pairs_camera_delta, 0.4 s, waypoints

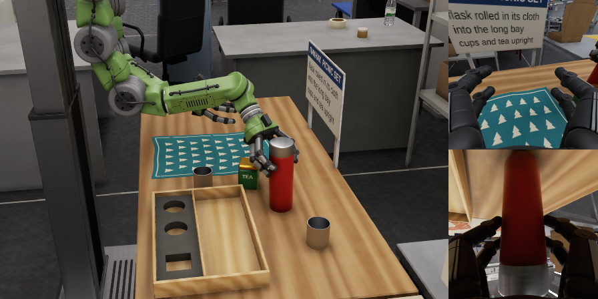R 151 43 1404, 46 85 -27, 81 -28 51, 57, tips 19 -37 146, 18 36 146, -18 35 146, -18 -36 146. L 33 -130 1682, 98 21 -7, -16 45 -88, 93, tips 18 54 146, 18 -54 147, -18 -54 147, -18 54 147. Base. Camera 806, -2 -89 -45

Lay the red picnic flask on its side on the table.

R: position x=+0 y=-13 z=-5 rotation rx=-1.3 ry=-4.2 rz=+1.3 grip=-15 thumb thumb_x=+0 thumb_y=+28 thumb_z=-9 index index_x=+0 index_y=-41 index_z=-15 middle middle_x=+0 middle_y=-41 middle_z=-16 ring ring_x=+0 ring_y=+40 ring_z=-15 | L: position x=+0 y=+0 z=+0 grip=-20 thumb thumb_x=+0 thumb_y=-13 thumb_z=+0 index index_x=+0 index_y=+11 index_z=+0 middle middle_x=+0 middle_y=+11 middle_z=+0 ring ring_x=+0 ring_y=-11 ring_z=+0 | base forward=+0 left=+0 turn_left=+0.0
